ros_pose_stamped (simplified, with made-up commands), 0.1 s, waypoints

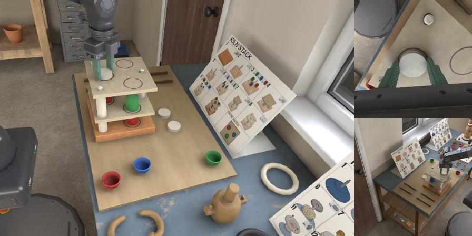R 408 157 226, 0 0 -100, 68 73 0, 49. Base. Camera 386 -615 724, 27 70 -66, 96 -25 13
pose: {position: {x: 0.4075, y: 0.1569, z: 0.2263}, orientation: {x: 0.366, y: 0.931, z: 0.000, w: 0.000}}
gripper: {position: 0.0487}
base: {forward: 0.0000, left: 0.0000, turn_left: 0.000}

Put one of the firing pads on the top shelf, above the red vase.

pose: {position: {x: 0.4074, y: 0.1569, z: 0.2268}, orientation: {x: 0.367, y: 0.930, z: -0.002, w: 0.000}}
gripper: {position: 0.0627}
base: {forward: 0.0004, left: -0.0005, turn_left: 0.000}
